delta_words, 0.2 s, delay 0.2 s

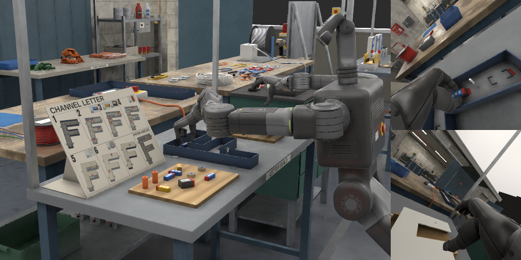R 289 407 2157, -42 77 48, -51 -64 58, 86, tips 15 -4 124, 21 98 125, 4 97 125, -12 98 122, -28 98 106. L -38 556 1897, 0 100 3, 92 1 -38, 6, tips 14 -32 124, 16 -61 125, 7 -45 62, -10 -43 56, -22 -42 51. Base. Camera 566, 0 25 97, 100 -1 0

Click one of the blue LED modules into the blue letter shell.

R right 0 tipaway 0 open 1t500500500i500500500m500500500r500500500l500500500 L up 2 near 1 tipaway 0 close 6t502487496i501510497m500501506r500502505l501501505
